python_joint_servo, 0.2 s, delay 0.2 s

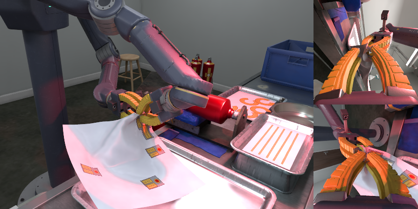R joints 80 11 139 31 -68 -145 151, 574 -384 87, -62 50 -60, 47 -38 -80, 0. L joints 36 -13 -85 62 -62 -45 31, 564 -367 83, 76 -65 7, -6 3 100, 29. Camera 702 -1077 449, -11 90 -42, 99 14 4
right.servo_j([1.391, 0.198, 2.431, 0.539, -1.185, -2.530, 2.631])
right.gripper.move(0.000)
left.servo_j([0.623, -0.224, -1.475, 1.079, -1.081, -0.787, 0.550])
left.gripper.move(0.029)

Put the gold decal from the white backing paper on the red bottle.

right.servo_j([1.390, 0.200, 2.436, 0.535, -1.185, -2.533, 2.638])
left.servo_j([0.658, -0.236, -1.519, 1.053, -1.041, -0.815, 0.587])
left.gripper.move(0.027)
